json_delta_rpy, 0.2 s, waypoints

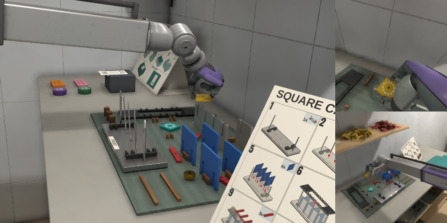R 946 11 928, 8 40 -91, 98 -19 0, 23, tips 15 16 122, 15 74 123, 7 33 70, -8 28 65, -16 31 57. Base. Camera 359 -901 1229, 43 84 -32, 90 -44 4

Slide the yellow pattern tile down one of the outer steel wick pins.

{"arm": {"position": {"x": -12.4, "y": -3.6, "z": 2.7}, "rotation": {"roll": 0.0, "pitch": 0.1, "yaw": -3.9}, "grip": 0.08, "thumb": {"thumb_x": 0.6, "thumb_y": 13.4, "thumb_z": -2.0}, "index": {"index_x": 1.3, "index_y": -13.8, "index_z": -1.8}, "middle": {"middle_x": 0.0, "middle_y": 0.1, "middle_z": 0.0}, "ring": {"ring_x": -0.2, "ring_y": 0.0, "ring_z": -1.8}, "little": {"little_x": 0.6, "little_y": 0.1, "little_z": 0.9}}, "base": {"forward": 0.2, "left": -0.1, "turn_left": 0.0}}
